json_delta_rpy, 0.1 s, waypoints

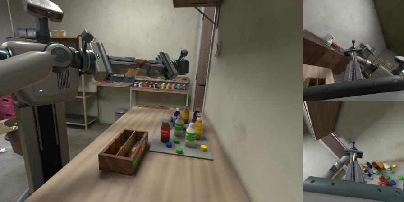R 570 121 1180, 24 97 -3, 63 -17 -75, 3. L 581 158 1180, -24 -97 3, -63 18 75, 3. Base. Camera 978 -325 1180, -56 79 -24, 81 59 4

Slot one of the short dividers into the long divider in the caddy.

{"right": {"position": {"x": -0.1, "y": -0.6, "z": 0.0}, "rotation": {"roll": 0.2, "pitch": -0.2, "yaw": -0.2}, "grip": 0.00}, "left": {"position": {"x": -0.2, "y": 1.2, "z": 0.0}, "rotation": {"roll": 0.4, "pitch": 0.1, "yaw": 0.1}, "grip": 0.20}, "base": {"forward": -0.7, "left": -0.1, "turn_left": 0.0}}
